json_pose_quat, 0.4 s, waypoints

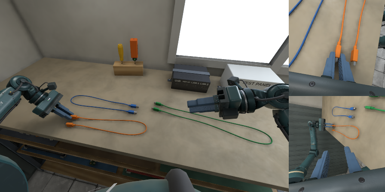R 426 -69 179, -1 92 -38, 35 -35 -87, 34. L 410 433 22, 9 -61 -79, -99 -15 0, 10. Base. Head 13 42. Camera 111 18 486, 73 16 -67, 22 -98 0
{"right": {"position": [0.426, -0.069, 0.179], "rotation": [0.548, -0.817, -0.152, -0.094], "gripper": 0.034}, "left": {"position": [0.410, 0.433, 0.022], "rotation": [0.213, 0.718, -0.615, 0.247], "gripper": 0.010}, "base": [0.000, 0.000, 0.000], "head": [0.220, 0.733]}

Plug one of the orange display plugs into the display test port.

{"right": {"position": [0.428, 0.064, 0.177], "rotation": [0.554, -0.803, -0.215, -0.049]}, "left": {"position": [0.415, 0.331, 0.109], "rotation": [0.183, 0.560, -0.743, 0.317], "gripper": 0.000}}
